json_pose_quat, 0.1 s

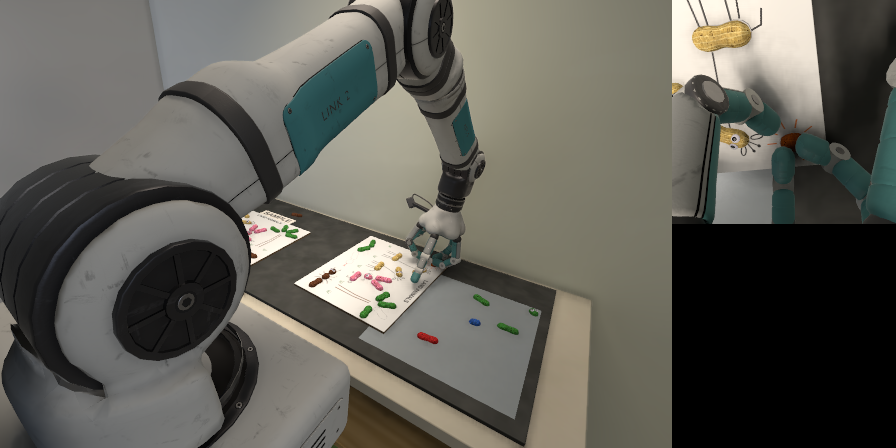R 709 9 21, -5 12 -99, 37 -92 -13, 19, tips 0 -18 132, 111 -36 131, 10 14 131, -10 14 131, -109 -35 133. Base. Camera -16 -209 453, 74 51 -43, 58 -81 3
{"arm": {"position": [0.709, 0.009, 0.021], "rotation": [0.066, -0.979, -0.190, 0.013], "gripper": 0.019, "thumb": [0.000, -0.018, 0.132], "index": [0.111, -0.036, 0.131], "middle": [0.010, 0.014, 0.131], "ring": [-0.010, 0.014, 0.131], "little": [-0.109, -0.035, 0.133]}, "base": [0.000, 0.000, 0.000]}

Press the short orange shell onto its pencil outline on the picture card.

{"arm": {"position": [0.709, 0.009, 0.016], "rotation": [0.067, -0.979, -0.190, 0.014], "gripper": 0.022, "index": [0.112, -0.036, 0.130], "middle": [0.011, 0.016, 0.134], "ring": [-0.011, 0.016, 0.135], "little": [-0.112, -0.036, 0.129]}}
